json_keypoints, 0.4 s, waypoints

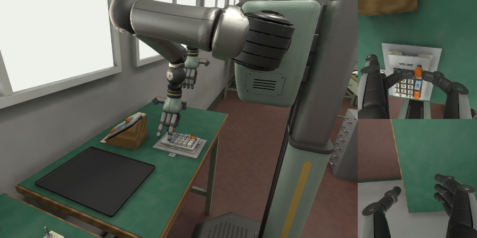R 414 -334 172, -1 0 -100, 1 100 0, 72, tips 0 -45 145, 23 44 147, 0 44 147, -23 44 147. L 379 -1 51, 1 10 -99, -1 -99 -10, 12, tips 0 17 129, 23 -87 142, 0 -13 131, -23 -78 145. Base. Camera 51 759 479, 33 -85 -41, -93 -38 3
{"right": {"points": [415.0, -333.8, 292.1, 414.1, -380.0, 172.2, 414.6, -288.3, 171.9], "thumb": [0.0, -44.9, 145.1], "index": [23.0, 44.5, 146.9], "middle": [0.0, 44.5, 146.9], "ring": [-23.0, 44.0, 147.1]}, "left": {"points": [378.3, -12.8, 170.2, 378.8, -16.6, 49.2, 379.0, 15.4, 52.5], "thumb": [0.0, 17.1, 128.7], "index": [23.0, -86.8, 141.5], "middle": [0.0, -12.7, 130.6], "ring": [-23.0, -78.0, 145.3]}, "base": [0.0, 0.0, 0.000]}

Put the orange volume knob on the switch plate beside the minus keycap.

{"right": {"points": [414.8, -334.1, 292.2, 414.1, -379.3, 172.0, 414.7, -287.6, 172.5], "thumb": [0.0, -45.3, 145.1], "index": [23.0, 44.3, 146.4], "middle": [0.0, 44.0, 146.4], "ring": [-23.0, 44.6, 147.8]}, "left": {"points": [379.0, -11.4, 160.6, 378.9, -16.3, 39.7, 379.2, 15.6, 42.6], "thumb": [0.0, 18.1, 128.8], "index": [23.0, -87.8, 141.5], "middle": [0.0, -13.7, 130.5], "ring": [-23.0, -77.9, 145.4]}, "base": [0.1, 0.0, 0.000]}
